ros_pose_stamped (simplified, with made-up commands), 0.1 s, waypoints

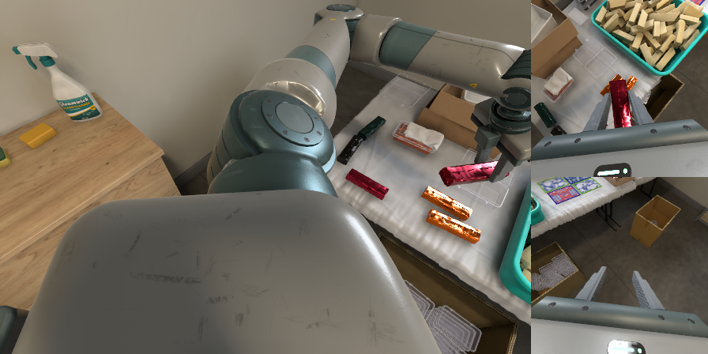R 525 -539 285, 62 -4 -79, -6 -100 0, 62. L 590 383 279, 44 3 -90, 7 -100 1, 42. Base. Head 86 54. Camera 58 72 731, 4 58 -81, 100 -7 0
right_pose: {position: {x: 0.5252, y: -0.5390, z: 0.2851}, orientation: {x: 0.945, y: -0.030, z: 0.326, w: 0.010}}
right_gripper: {position: 0.0620}
left_pose: {position: {x: 0.5899, y: 0.3828, z: 0.2789}, orientation: {x: -0.973, y: -0.036, z: -0.226, w: 0.005}}
left_gripper: {position: 0.0422}
base: {forward: 0.0000, left: 0.0000, turn_left: 0.000}
head: {pan: 1.498, tilt: 0.951}

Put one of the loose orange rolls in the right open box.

right_pose: {position: {x: 0.5256, y: -0.5390, z: 0.2849}, orientation: {x: 0.945, y: -0.026, z: 0.326, w: 0.008}}
left_pose: {position: {x: 0.5902, y: 0.3828, z: 0.2787}, orientation: {x: -0.973, y: -0.039, z: -0.225, w: 0.007}}
left_gripper: {position: 0.0400}
base: {forward: -0.0142, left: 0.0270, turn_left: -0.005}
head: {pan: 1.486, tilt: 0.949}
